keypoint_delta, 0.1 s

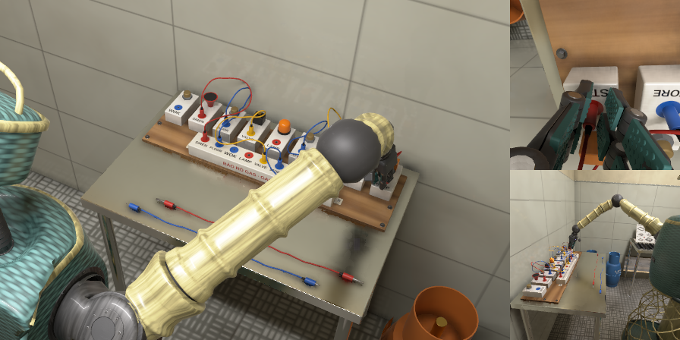R 409 1266 1188, 26 94 22, -69 2 73, 17. Base. Camera 2198, 3 72 69, 100 -4 0

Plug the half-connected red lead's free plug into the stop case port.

R500500500504499497496499505 B500500500
